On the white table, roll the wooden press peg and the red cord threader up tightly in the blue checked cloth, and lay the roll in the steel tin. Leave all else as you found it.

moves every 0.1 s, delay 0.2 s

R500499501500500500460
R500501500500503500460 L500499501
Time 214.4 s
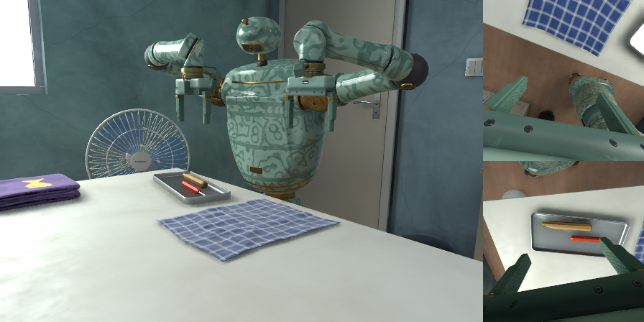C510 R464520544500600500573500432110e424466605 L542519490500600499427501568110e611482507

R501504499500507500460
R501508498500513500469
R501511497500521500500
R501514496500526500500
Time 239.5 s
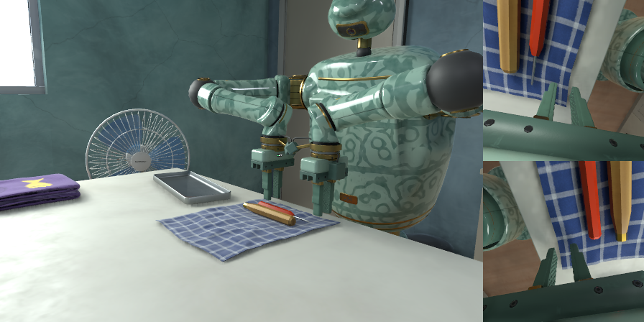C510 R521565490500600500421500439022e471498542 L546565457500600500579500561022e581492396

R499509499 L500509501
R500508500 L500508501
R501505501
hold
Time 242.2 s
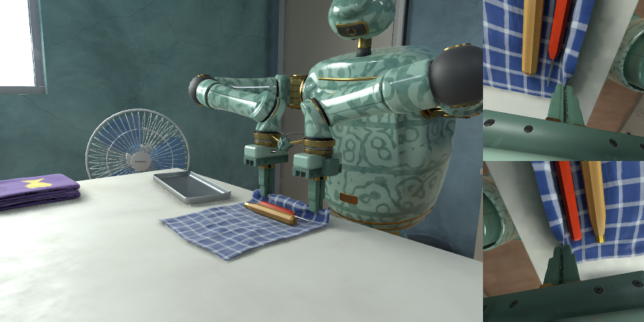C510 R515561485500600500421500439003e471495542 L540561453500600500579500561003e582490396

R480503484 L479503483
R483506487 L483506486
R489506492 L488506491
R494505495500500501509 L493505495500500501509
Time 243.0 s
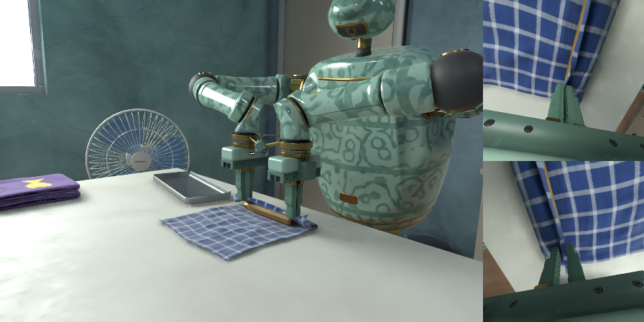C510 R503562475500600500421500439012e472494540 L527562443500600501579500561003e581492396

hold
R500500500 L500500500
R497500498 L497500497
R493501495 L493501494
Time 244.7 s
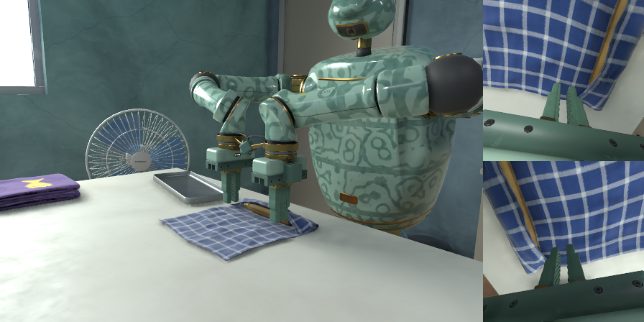C510 R494561469500600500421500439012e473493537 L519561436500600500579500561012e579494397

R475498486500500500510 L474498475500500500510
R473497485 L471498470
R472497484 L469497468
R472498484 L469498468
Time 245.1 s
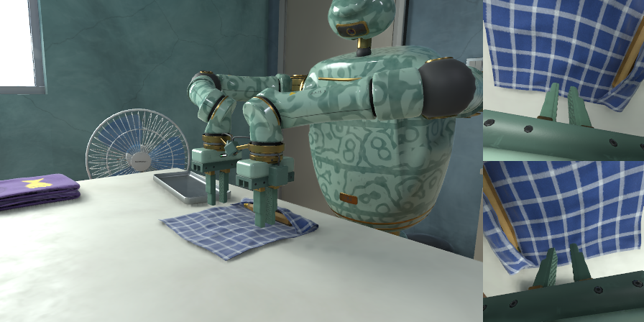C510 R484561463500600501421501439022e474493534 L508561426500600501579499561022e575495400

R472501485 L470501469
R475505487 L474505473
R479509489 L480509479
R487510493 L488509488498500501500
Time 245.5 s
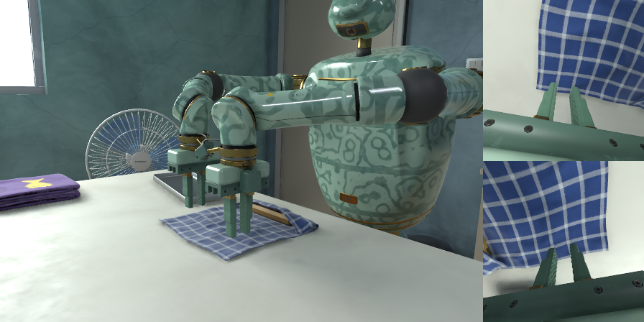C510 R473561457501600501421501439022e476493529 L496561414501600501579499561022e569498404

R494508496 L495508494
L498504498
hold
hold
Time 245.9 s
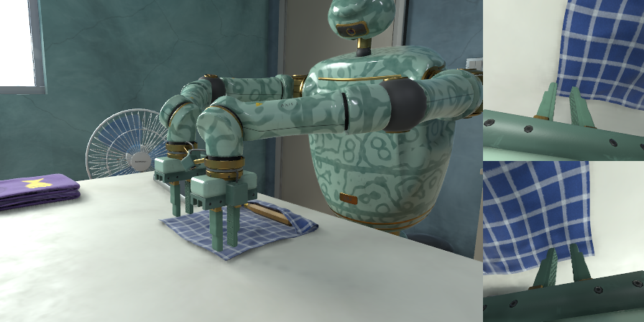C510 R468565454501600500421501439022e478496525 L491565410500600500579500561022e564502410

hold
hold
L501499500
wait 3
R493500495 L499499501
R486500489 L498499501
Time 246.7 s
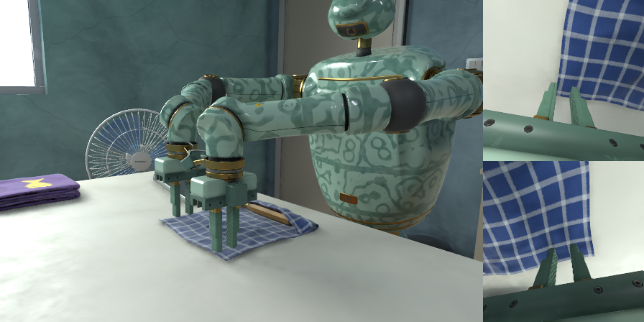C510 R468565454500600500421500439022e477496525 L491565410500600500579500561022e564502409

R484500487 L498500501
R485500488 L500501501
R491503493 L501503501
R497506498 L501506500
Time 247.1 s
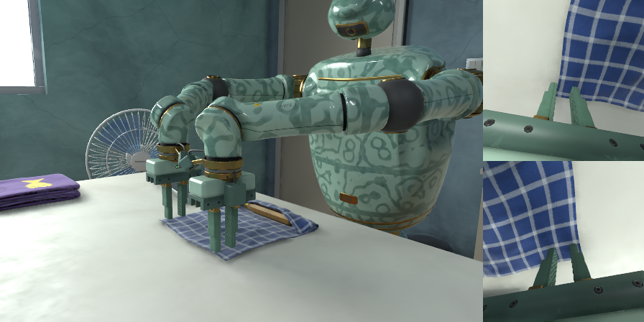C510 R463565449501600500421501439022e482498518 L491565410500600500579500561022e563502410

R500507500 L500507501
R501507500 L500507501
R501505500 L501505501
R501502501500500501494 L501502500500500500494
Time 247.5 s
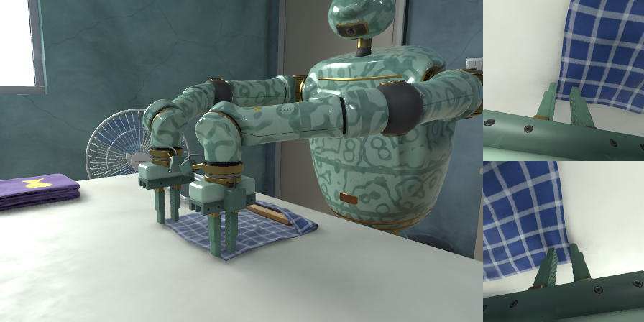C510 R461568448501600500421501439022e482500516 L491568410500600500579500561022e563504411

L502502501
R502502502500500500494 L502502501500500500494
R503502503 L503502502
R503502503500500500495 L503502502500500500495
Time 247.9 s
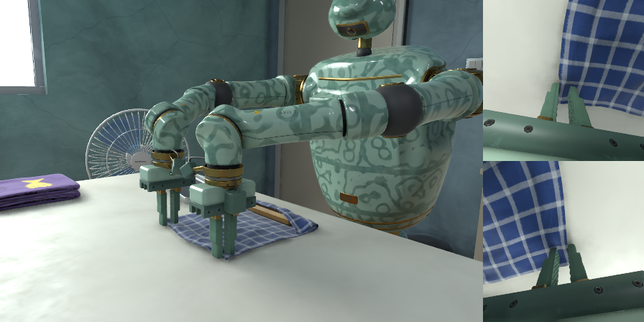C510 R461568448500600500421500439010e482500517 L491568410500600500579500561010e564504410

R503502503500500500495 L503502502500500500495
R503502503 L503502501
L503502501
hold
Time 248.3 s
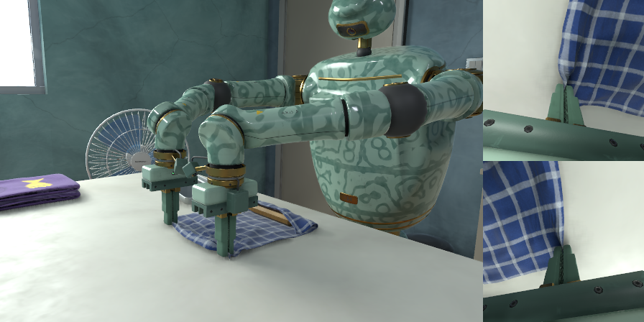C510 R462568449500600499421499439003e481499518 L492568411499600500579501561003e565504409

L501502500
hold
hold
R502497502 L503497501
